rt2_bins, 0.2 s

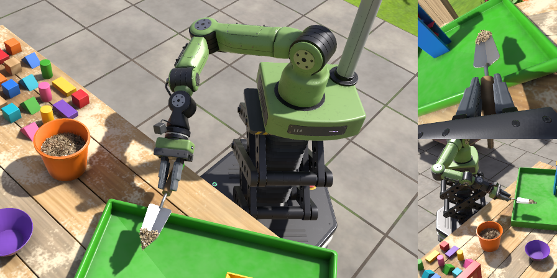R 295 -384 113, 85 -16 -50, -32 -92 -24, 23. Camera 1091 -412 1165, -67 10 -73, 6 99 9

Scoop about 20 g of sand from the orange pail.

0 129 128 128 128 128 129 255
